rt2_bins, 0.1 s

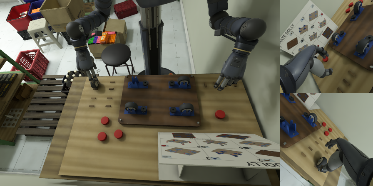R 273 -425 977, 0 1 -100, 100 -7 0, 79, tips 15 0 125, 24 94 126, 6 94 125, -10 40 66, -21 39 60. L 526 129 993, 0 0 -100, -73 69 0, 46, tips 16 -16 124, 24 -77 126, 6 -78 126, -10 -40 66, -21 -39 60. Camera 801 -253 1548, -51 4 -86, 25 96 -11

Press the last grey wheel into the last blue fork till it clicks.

0 126 121 122 127 128 115 45 128 128 128 128 128 128 128 128 128 128 128 128 128 128 128 128 128 128 128 128 128 132 128 128 128 128 128 128 128 128 128 128 128 128 128 128 128
